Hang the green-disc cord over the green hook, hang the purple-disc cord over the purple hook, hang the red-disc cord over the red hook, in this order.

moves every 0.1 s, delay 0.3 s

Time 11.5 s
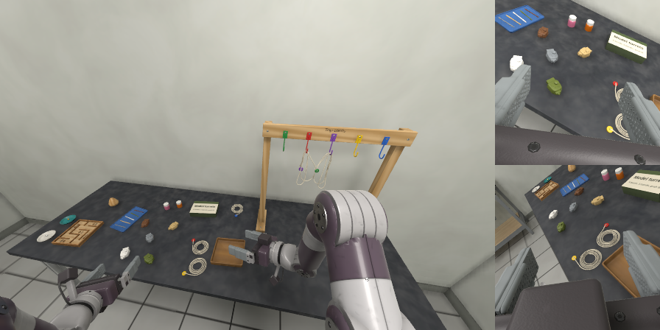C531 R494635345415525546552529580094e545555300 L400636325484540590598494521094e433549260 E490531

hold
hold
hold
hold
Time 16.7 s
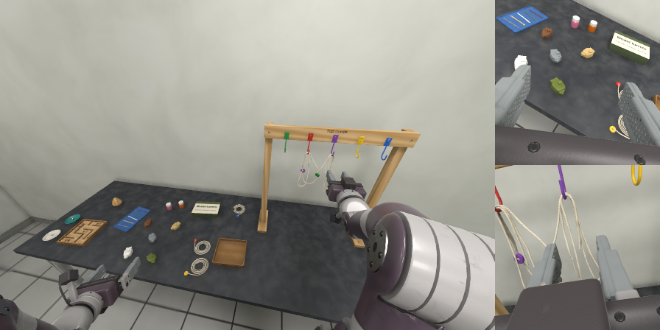C531 R583584378518500598598500482040e547542273 L399637325483540590598494521094e431551260 E490531

hold
hold
hold
hold
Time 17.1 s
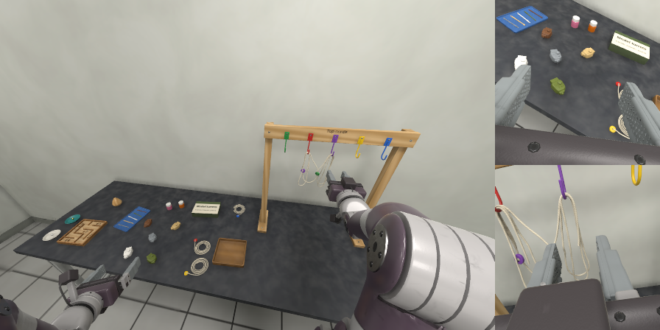C531 R583584378518500598598500482040e547542273 L399637325483540590598494521094e431551260 E490531

hold
hold
hold
hold
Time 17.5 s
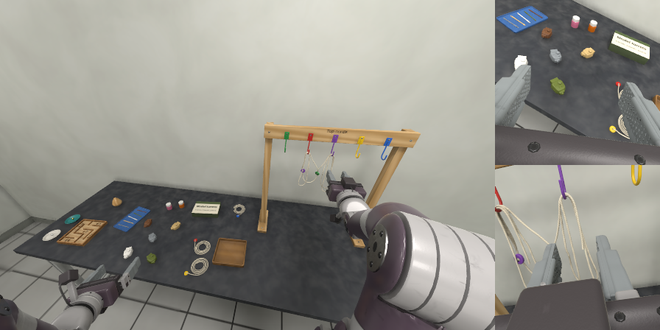C531 R583584378518500598598500482040e547542273 L399637325483540590598494521094e431551260 E490531

hold
hold
hold
hold
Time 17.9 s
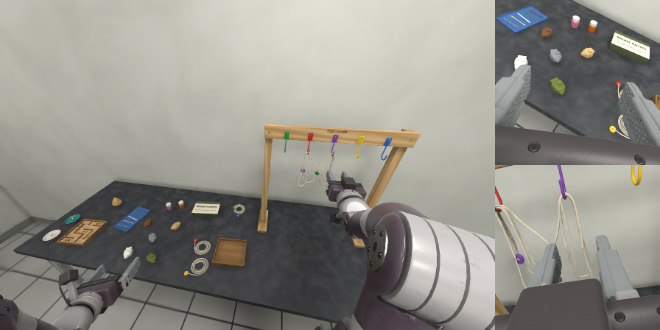C531 R583584378518500598598500482040e547542273 L399637325483540590598494521094e431551260 E490531

hold
hold
hold
hold
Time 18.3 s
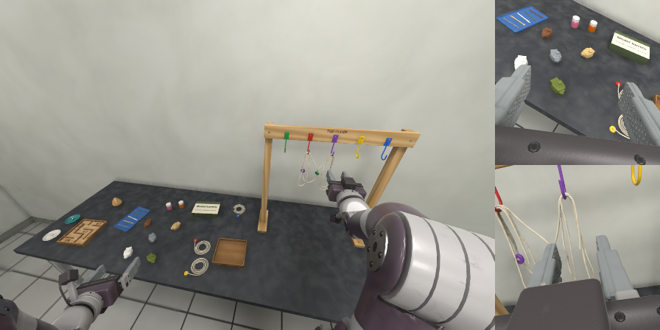C531 R583584378518500598598500482040e547542273 L399637325483540590598494521094e431551260 E490531

hold
hold
hold
hold
